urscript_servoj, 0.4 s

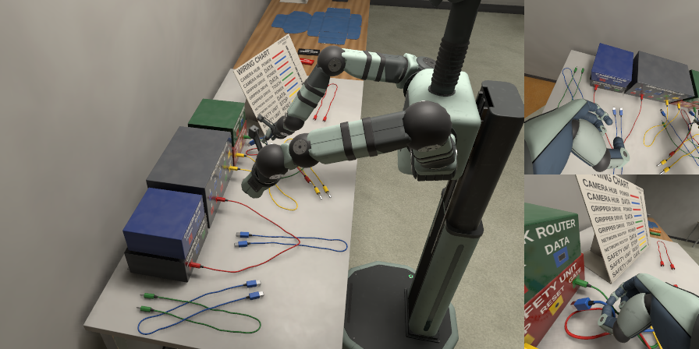R joints 107 -12 13 84 50 0 115, 592 -223 868, 61 2 -80, -13 -98 -12, 0, tips 15 30 91, 16 42 92, 6 37 54, -8 34 49. L joints 168 40 -8 98 5 -53 31, 478 315 1151, -11 -84 -52, -64 -35 69, 14, tips 14 -21 90, 14 -58 91, 5 -36 62, -8 -33 55. Torso joints 763. Base. Camera 293 1127 1867, 17 -74 -65, -98 -21 -1
servoj([1.8711, -0.2013, 0.2327, 1.4656, 0.8803, -0.0059, 1.9991]) # right
rq_move(255) # right
set_thumb([0.015, 0.030, 0.091]) # right
set_index([0.016, 0.042, 0.092]) # right
set_middle([0.006, 0.037, 0.054]) # right
set_ring([-0.008, 0.034, 0.049]) # right
servoj([2.9236, 0.6915, -0.1421, 1.7124, 0.0870, -0.9244, 0.5458]) # left
rq_move(211) # left
set_thumb([0.014, -0.021, 0.090]) # left
set_index([0.014, -0.058, 0.091]) # left
set_middle([0.005, -0.036, 0.062]) # left
set_ring([-0.008, -0.033, 0.055]) # left
set_torso([0.763])
set_base([0.000, 0.000, 0.0000])

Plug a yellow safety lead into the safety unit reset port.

servoj([1.8862, -0.2027, 0.2383, 1.5334, 0.9744, 0.0980, 2.1467]) # right
set_thumb([0.016, 0.038, 0.087]) # right
set_index([0.018, 0.035, 0.087]) # right
set_middle([0.006, 0.038, 0.053]) # right
set_ring([-0.008, 0.035, 0.048]) # right
servoj([2.9248, 0.6902, -0.1409, 1.7105, 0.0877, -0.9273, 0.5474]) # left
set_thumb([0.014, -0.021, 0.091]) # left
set_middle([0.005, -0.036, 0.063]) # left
set_torso([0.762])
set_base([0.000, 0.000, -0.0001])
